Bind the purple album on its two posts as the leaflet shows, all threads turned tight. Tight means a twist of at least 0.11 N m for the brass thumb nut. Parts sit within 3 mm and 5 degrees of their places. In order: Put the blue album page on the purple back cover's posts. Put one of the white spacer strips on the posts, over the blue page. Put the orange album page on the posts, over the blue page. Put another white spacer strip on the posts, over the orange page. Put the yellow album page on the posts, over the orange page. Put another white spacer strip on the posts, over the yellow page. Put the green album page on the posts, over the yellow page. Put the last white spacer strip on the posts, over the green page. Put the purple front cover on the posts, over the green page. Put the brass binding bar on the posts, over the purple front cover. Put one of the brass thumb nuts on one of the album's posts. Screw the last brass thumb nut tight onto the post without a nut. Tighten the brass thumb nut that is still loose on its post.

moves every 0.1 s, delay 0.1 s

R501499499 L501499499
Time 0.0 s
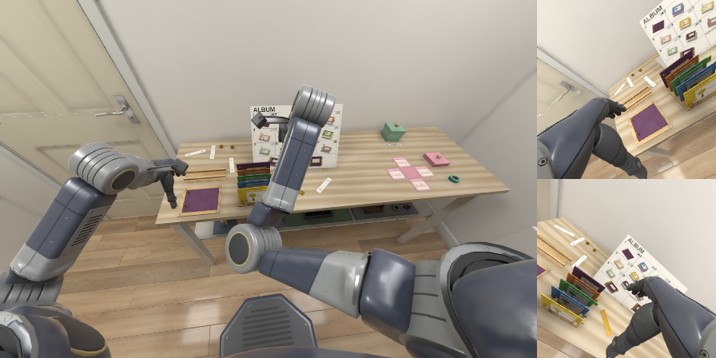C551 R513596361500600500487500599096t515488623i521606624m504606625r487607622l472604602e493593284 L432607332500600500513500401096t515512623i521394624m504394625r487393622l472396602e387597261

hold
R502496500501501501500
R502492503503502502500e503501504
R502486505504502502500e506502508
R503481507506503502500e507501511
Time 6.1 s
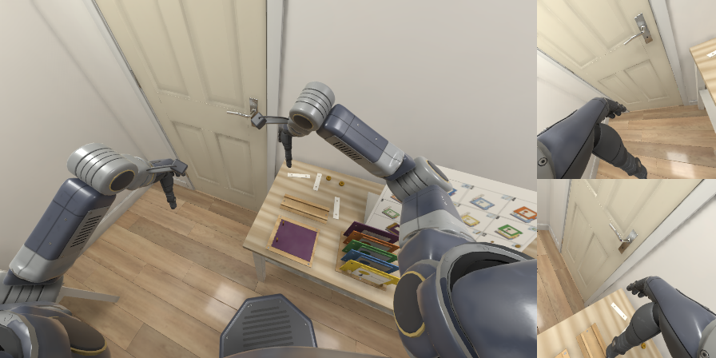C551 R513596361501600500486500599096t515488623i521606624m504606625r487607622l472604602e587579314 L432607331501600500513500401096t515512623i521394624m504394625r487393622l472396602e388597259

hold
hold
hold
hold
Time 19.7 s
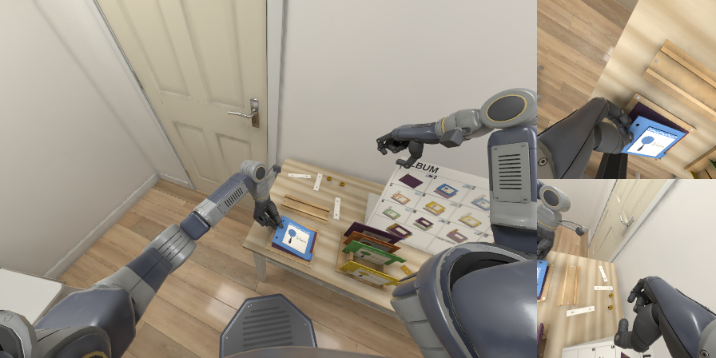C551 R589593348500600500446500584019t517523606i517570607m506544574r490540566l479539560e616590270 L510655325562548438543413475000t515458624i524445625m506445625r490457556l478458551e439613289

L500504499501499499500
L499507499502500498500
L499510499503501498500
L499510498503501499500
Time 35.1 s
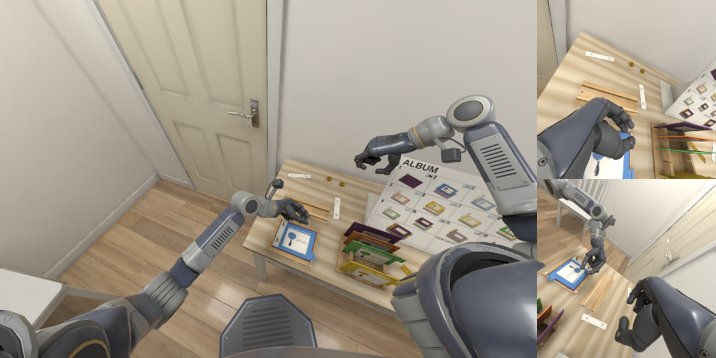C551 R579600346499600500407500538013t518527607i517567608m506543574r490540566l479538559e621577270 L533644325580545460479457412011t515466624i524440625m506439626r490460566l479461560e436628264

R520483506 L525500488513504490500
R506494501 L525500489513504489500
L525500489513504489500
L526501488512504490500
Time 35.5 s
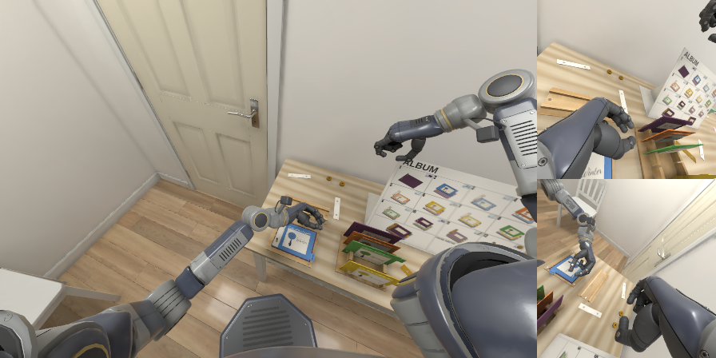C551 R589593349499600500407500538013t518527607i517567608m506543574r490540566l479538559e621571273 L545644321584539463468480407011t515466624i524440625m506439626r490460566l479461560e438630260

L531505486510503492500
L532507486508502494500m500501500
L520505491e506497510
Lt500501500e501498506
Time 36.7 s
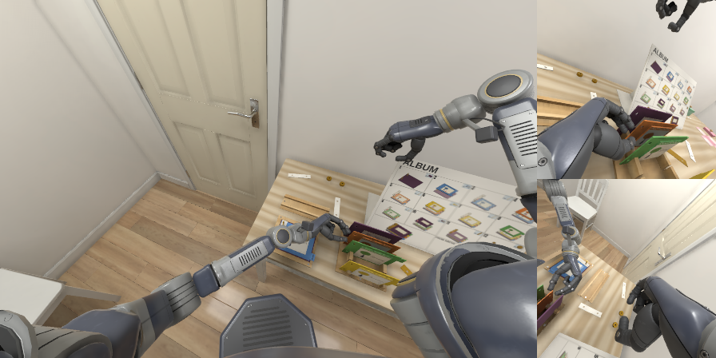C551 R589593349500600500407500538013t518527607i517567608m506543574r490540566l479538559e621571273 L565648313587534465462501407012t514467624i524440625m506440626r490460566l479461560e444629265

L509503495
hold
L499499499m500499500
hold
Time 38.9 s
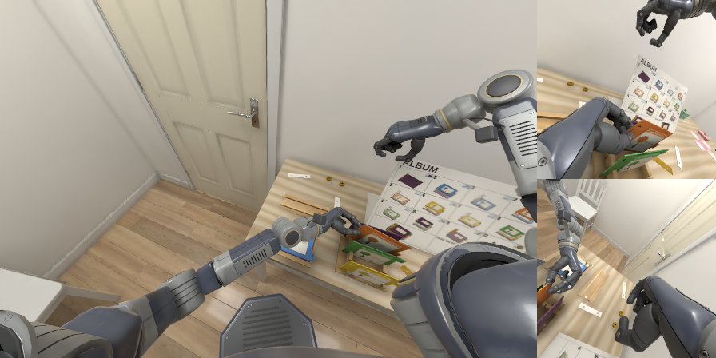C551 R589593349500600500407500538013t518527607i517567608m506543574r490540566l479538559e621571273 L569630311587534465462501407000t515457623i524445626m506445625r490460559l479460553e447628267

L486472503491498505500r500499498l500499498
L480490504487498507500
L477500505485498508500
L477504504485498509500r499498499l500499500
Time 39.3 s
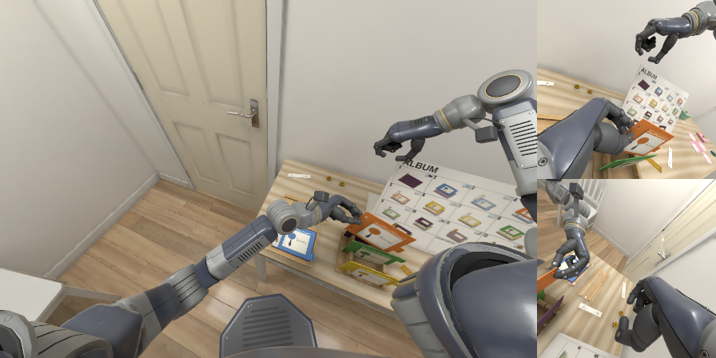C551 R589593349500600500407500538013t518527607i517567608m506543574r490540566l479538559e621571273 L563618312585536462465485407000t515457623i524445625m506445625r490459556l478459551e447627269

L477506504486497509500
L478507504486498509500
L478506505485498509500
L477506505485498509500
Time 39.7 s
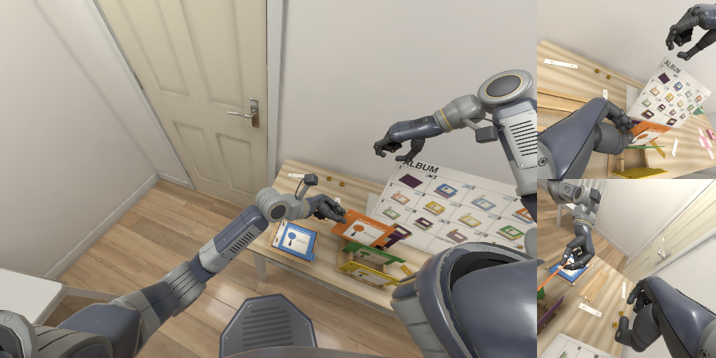C551 R589593349500600500407500538013t518527607i517567608m506543574r490540566l479538559e621571273 L553621315582538457473460412000t515458623i524446625m506445625r490457556l478458551e446626271

L477506504485498508500
L477506504486498508500e495493513
L477506505486498509500t502488496i499505498
L478506505485498509500
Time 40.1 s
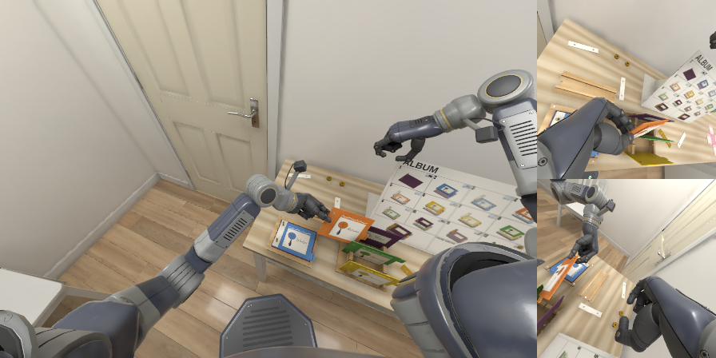C551 R589593349500600500407500538013t518527607i517567608m506543574r490540566l479538559e621571273 L543624317579538452483438423000t515459623i523446625m506444625r490457556l478458551e444624275

L478507504485498509500
L477508504485498509500
L477510505486498509500
L477512505486498509500
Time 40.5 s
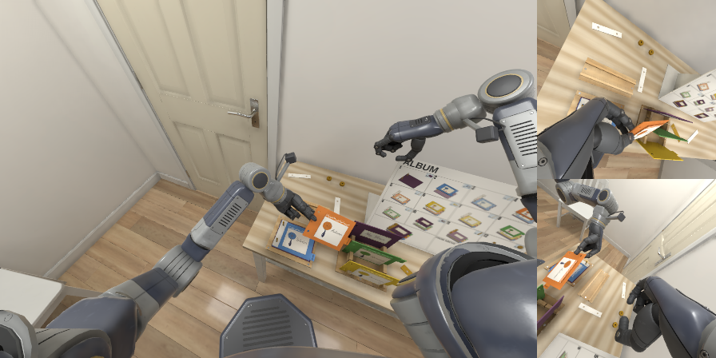C551 R589593349500600500407500538013t518527607i517567608m506543574r490540566l479538559e621571273 L533627319576537446495420440000t515458624i524446625m506445625r490457556l478458551e443621279

L477514505485498509500
L478516505485497509500
L478519504486497509500
L477521504486498509500
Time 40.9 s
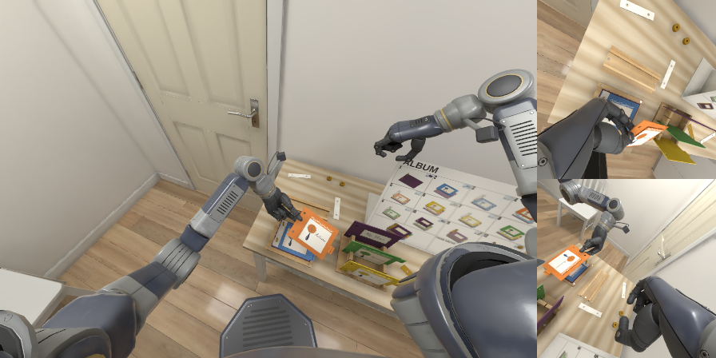C551 R589593349500600500407500538013t518527607i517567608m506543574r490540566l479538559e621571273 L523633321573534441509409460000t515458624i524445625m506445625r490457556l478458551e442619283

L477522505486498509500
L478522505487498509500
L483524503493498511500
L489524501500499513500
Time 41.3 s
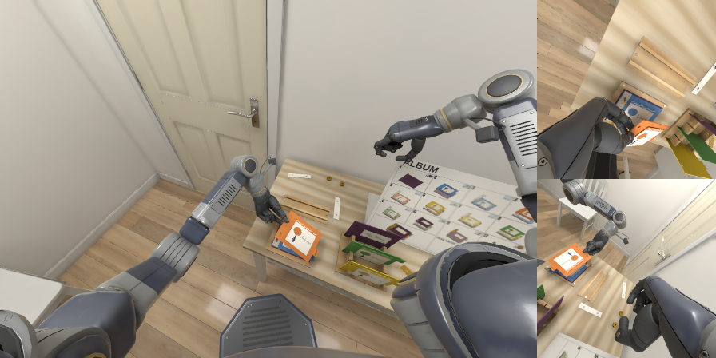C551 R589593349500600500407500538013t518527607i517567608m506543574r490540566l479538559e621571273 L513643324571530436523405481000t515458624i524445625m506445625r490457556l478458551e441616286

L495521499506501512500
L499517499509501511500
L500510499506501507500
hold
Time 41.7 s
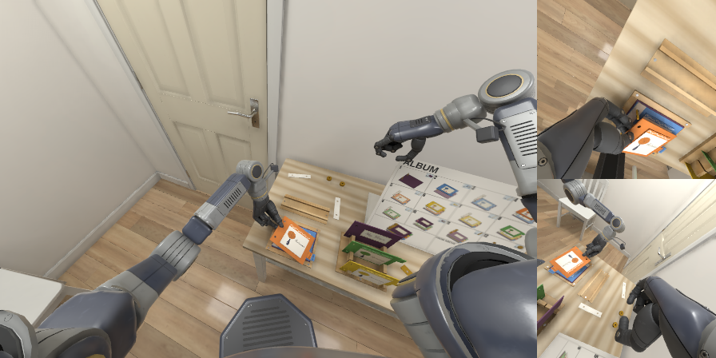C551 R589593349500600500407500538013t518527607i517567608m506543574r490540566l479538559e621571273 L510654324563547439541412475000t515458623i524445625m506445625r490457556l478458551e442616286

L499500499501500500500
Lt500489495i498507497
hold
L499499499500499500500
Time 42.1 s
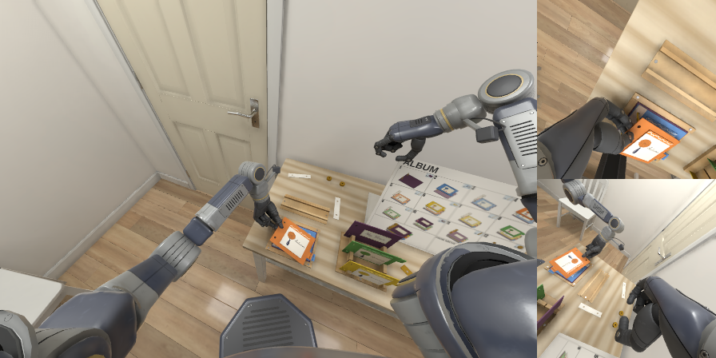C551 R589593349500600500407500538013t518527607i517567608m506543574r490540566l479538559e621571273 L510655324563548439542413474000t515457623i524445625m506445625r490457556l478458551e442616286

L499499499500495500500
L499499499500491500500e495503495
L498500498500490500500
L498500498500490500500
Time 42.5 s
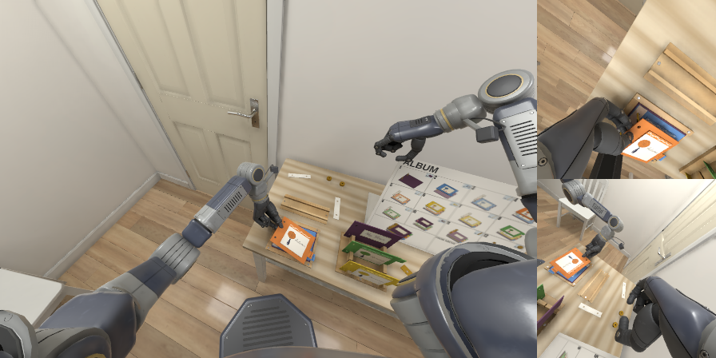C551 R589593349500600500407500538013t518527607i517567608m506543574r490540566l479538559e621571273 L510655325567548444544413477000t514458623i523446625m506445625r490457556l478458551e440617284

hold
L499499500500498500500
hold
hold
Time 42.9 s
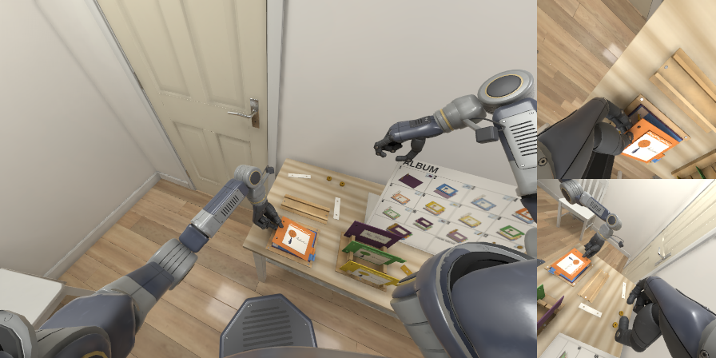C551 R589593349500600500407500538013t518527607i517567608m506543574r490540566l479538559e621571273 L510655325572548450546413481000t514457623i523445625m506445625r490457556l478458551e440619282

L500500499500499500500
L500501499501497500500
L500504499
L499508499501500500500
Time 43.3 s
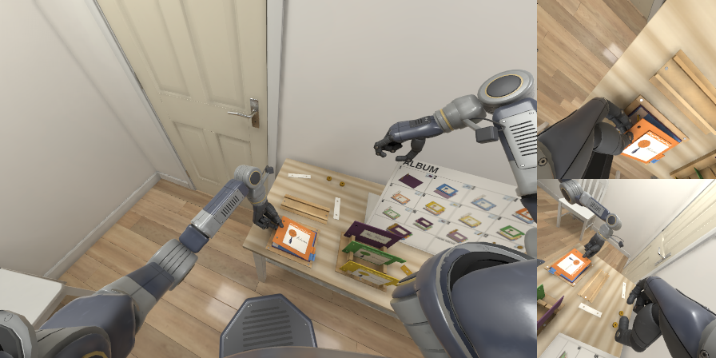C551 R589593349500600500407500538013t518527607i517567608m506543574r490540566l479538559e621571273 L510655325573549452546413482000t514457623i523445625m506445625r490457556l478458551e440619281

L499510499501501499500t501490497
L499509499501501499500
L499505499
hold
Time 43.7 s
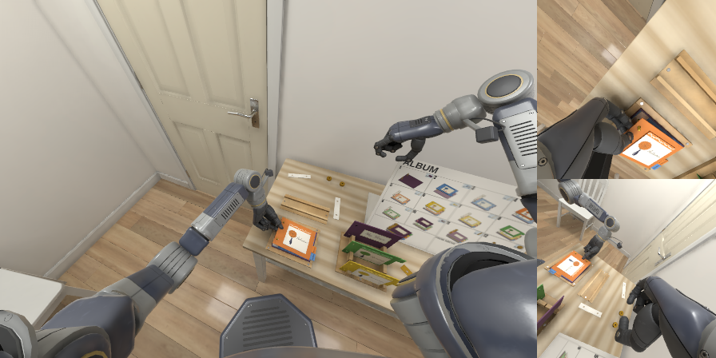C551 R589593349500600500407500538013t518527607i517567608m506543574r490540566l479538559e621571273 L510659325573549452545413481000t514458623i523445625m506445625r490457556l478458551e440620280

hold
Lt501492497i499505498m500505497
L499498499t500497499i500502499m500502499
L499497499t500501500i500499500m500499500
L497497500t500503500i500498500m500498500
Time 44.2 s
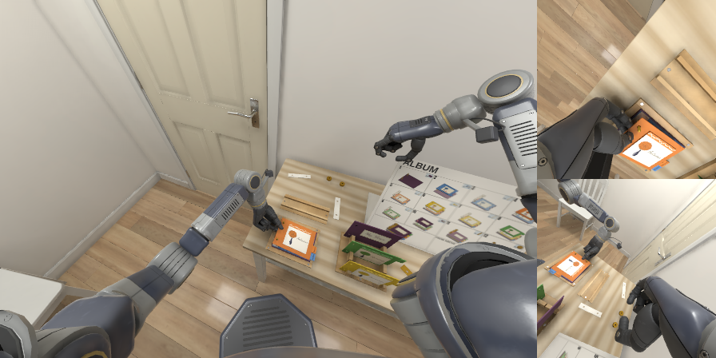C551 R589593349500600500407500538013t518527607i517567608m506543574r490540566l479538559e621571273 L510659325573549452545413480000t514458623i524444625m506444626r490457556l478458551e440620280

L495498501t500504500i500497500m500497500
L493499502t500504500i500497500m500497500
L490499503
L488498503t500501500
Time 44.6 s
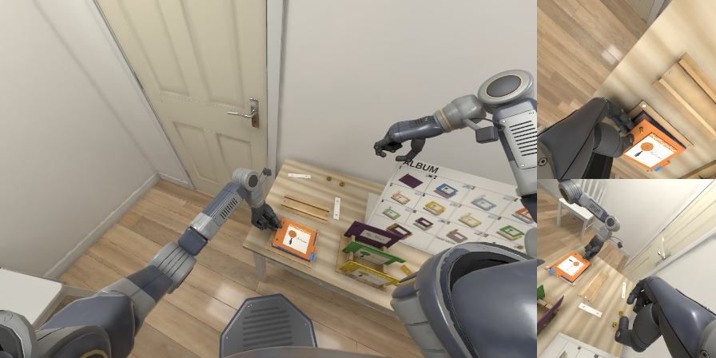C551 R589593349500600500407500538013t518527607i517567608m506543574r490540566l479538559e621571273 L508659326573549452545413480007t514462623i523441625m506440626r490457556l478458551e439620280

L485491504t500501500r500501501l500500501
L484483505t500502501r500502504l501502503
L486474505t501503501r500501503l501503504
L490471503r500501506l500501504
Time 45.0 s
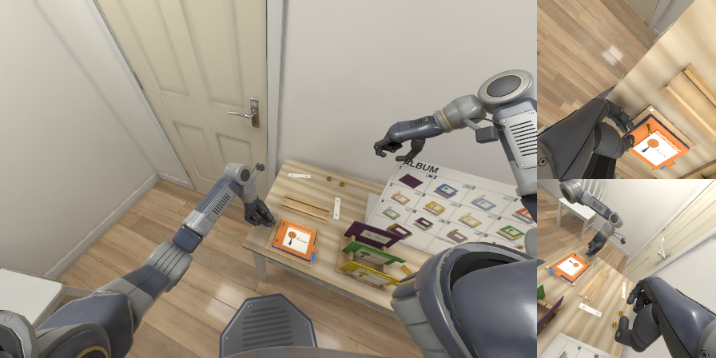C551 R589593349500600500407500538013t518527607i517567608m506543574r490540566l479538559e621571273 L502654329573549453545413480009t514464624i523440625m506440626r490459558l478459553e437619281

L495481501t501502500i500499500l500500503
L498494499l500500503
Lt500501500r500500502
Lr500500502l501500502
R497501500501501500500t499496500i499504500 L497499501r500500502
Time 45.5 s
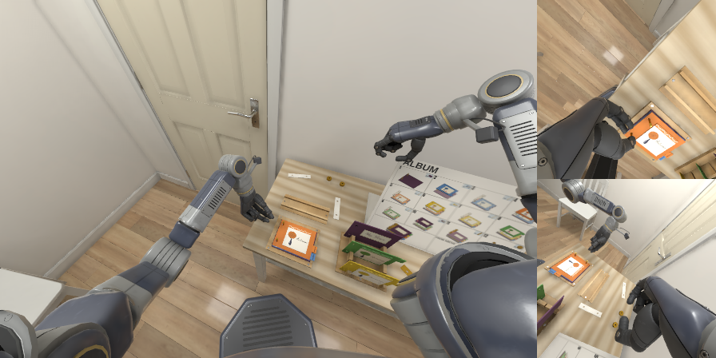C551 R589593349500600500407500538013t518527607i517567608m506543574r490540566l479538559e621571273 L500647329573549452545413480012t515466624i523440625m506440626r490459564l478460558e436618283

R489511508501507500500 L486496512l501500501
R480523517500514500500i500503500 L474493523r500501501e490487514
R475528521500517500500 L469492528l500501501e488483517
R474528521500517500500 L470492526
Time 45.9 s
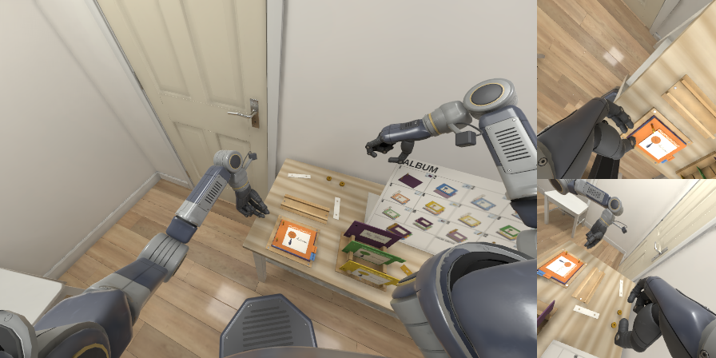C551 R583600355500600500414500551018t517523607i517571608m506543574r490540566l479538559e620576274 L492645337573549452545413480012t515467624i523440625m506440626r490460566l479460559e432613288

R475528520500517500500 L482494514
R475528520501518500500e494510509 L494497503
R476528520501518499500
R476527520501517499500
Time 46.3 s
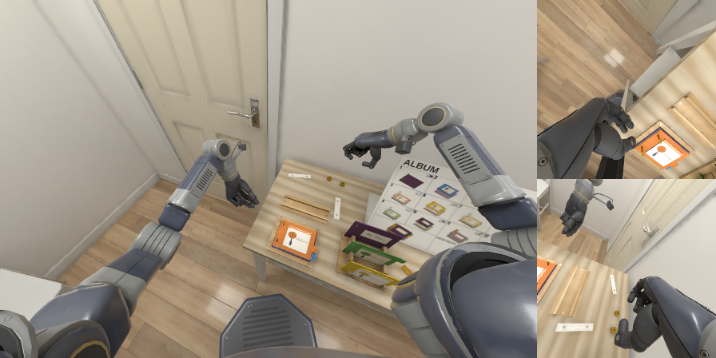C551 R574611363500600499428500570019t517523607i517571608m506543574r490540566l479538559e618580276 L486643342573549452545413481012t515467624i523440625m506440626r490460566l478461560e431610290

R475528521501517500500
R475528521501517500500
R475528521501517500500
R476528520501518500500
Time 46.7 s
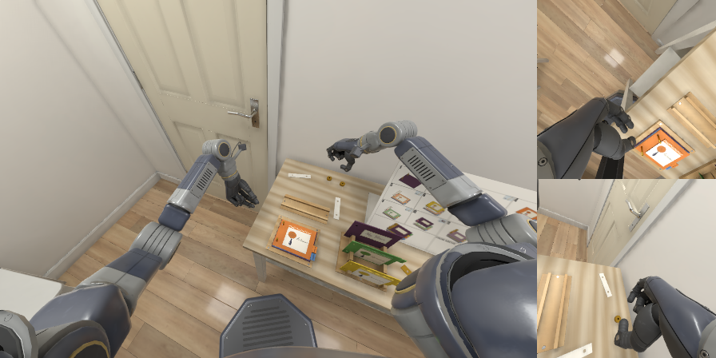C551 R563624373500600500449500586019t517523607i517571608m506543574r490540566l479538559e613584283 L486643342573549452545413480012t515467624i523440625m506440626r490460566l478461560e431610290

R476528520501518500500
R476528521500517500500e478509525
R476528521500517499500e475508526
R476528521501518499500e471511525
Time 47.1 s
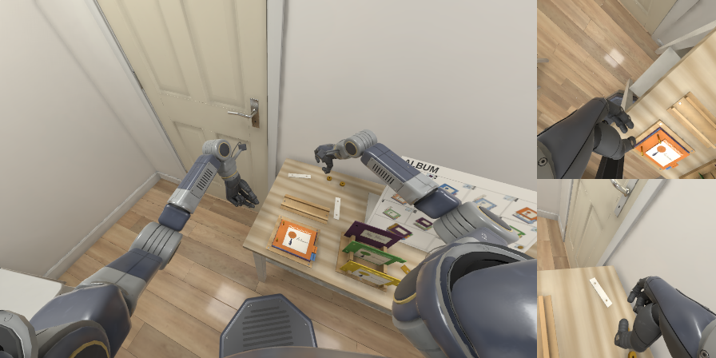C551 R552637383500600500473500596019t517523607i517571608m506543574r490540566l479538559e605589293 L486643342573549452545413480012t515467624i523440625m506440626r490460566l478461560e431611290

R476528521501518500500e467512525
R476529520501517500500e465511524
R480532516501515500500e466511520
R486533512500511500500
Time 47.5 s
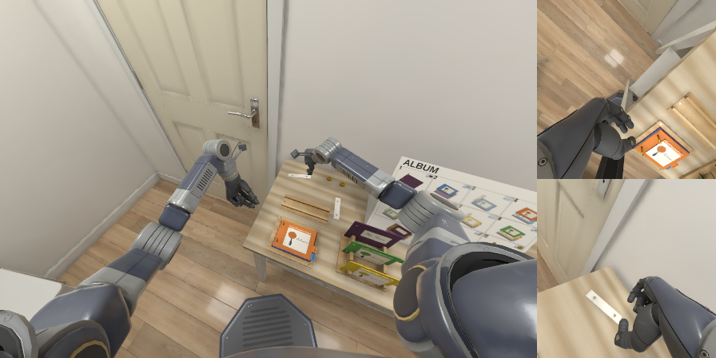C551 R542651392500600500499500600019t517523607i517571608m506543574r490540566l479538559e591594303 L486643342573549452545413480012t515467624i523440625m506440626r490460566l478461560e431611290

R493521506500506500500
hold
hold
hold
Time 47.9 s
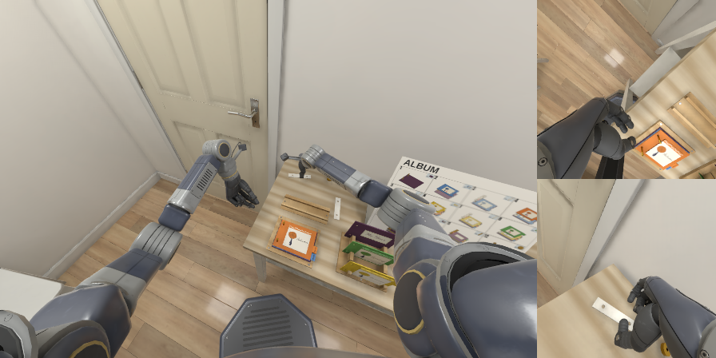C551 R538660396500600500510500599019t517523607i517571608m506543574r490540566l479538559e584597307 L486643342573549452545413480012t515467624i523440625m506440626r490460566l478461560e431611289

hold
hold
R499511498
R499522497
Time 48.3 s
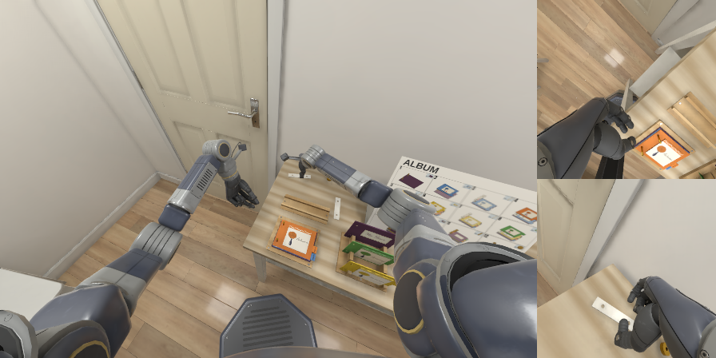C551 R538661396500600500510500599019t517523607i517571608m506543574r490540566l479538559e584597307 L486643342573549452545413480012t515467624i523440625m506440626r490460566l478461560e431611290

R499521498
R500514499
R500506499
hold
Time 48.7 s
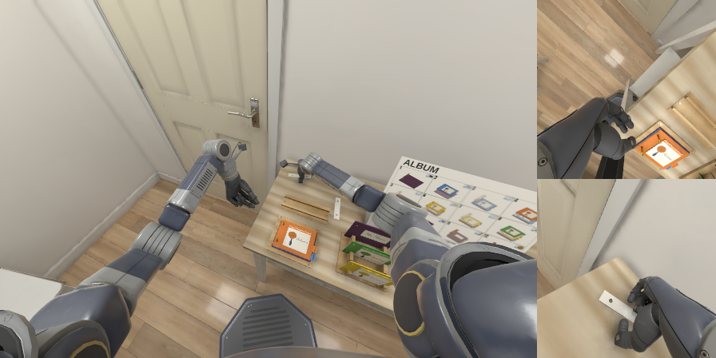C551 R538669395500600500510500600018t517523607i517571608m506543574r490540566l479538559e581601306 L486643342573549452545413480012t515467624i523440625m506440626r490460566l478461560e431611290

hold
Rt501505500i500495500
hold
Ri501495500
Ri501495500
